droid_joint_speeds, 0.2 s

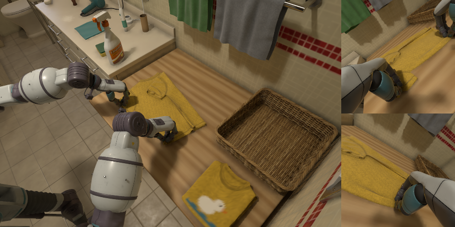R joints 25 20 -38 112 -2 -83 47, 593 -59 20, 1 0 -100, 100 -10 1, 0, tips 20 53 151, 27 68 154, 6 65 152. L joints 9 36 -18 121 18 -70 27, 531 237 21, -1 -1 -100, -100 9 1, 0, tips 21 -53 151, 31 -69 154, 6 -66 153. Torso joints 550. Base. Camera 404 -467 771, 30 53 -79, 82 -57 -7

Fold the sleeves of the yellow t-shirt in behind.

[0.00, 0.00, 0.00, 0.00, 0.00, 0.00, 0.00, 1.00, 0.002, 0.006, 0.001, 0.003, -0.006, -0.003, 0.000, 0.000, 0.000, -0.01, 0.00, 0.00, 0.01, 0.00, 0.00, 0.00, 1.00, 0.000, 0.000, 0.000, 0.000, 0.006, -0.004, 0.000, 0.000, 0.000, 0.000, 0.000, 0.000, 0.00]
